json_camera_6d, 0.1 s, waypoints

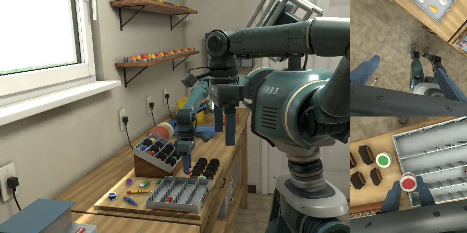R 49 204 1411, 5 97 23, -28 23 -93, 31. L 116 39 844, 5 97 22, -9 -21 97, 110. Base. Camera 603, -5 -97 -22
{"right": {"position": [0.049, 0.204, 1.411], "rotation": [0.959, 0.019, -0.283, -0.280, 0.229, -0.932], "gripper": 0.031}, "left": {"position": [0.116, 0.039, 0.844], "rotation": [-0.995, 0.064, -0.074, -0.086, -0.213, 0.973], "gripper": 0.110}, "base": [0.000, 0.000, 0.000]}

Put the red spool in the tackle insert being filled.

{"right": {"position": [0.062, 0.225, 1.389], "rotation": [0.959, 0.020, -0.282, -0.280, 0.212, -0.936], "gripper": 0.000}, "left": {"position": [0.116, 0.039, 0.845], "rotation": [-0.995, 0.064, -0.074, -0.086, -0.213, 0.973], "gripper": 0.110}, "base": [0.000, 0.000, 0.000]}
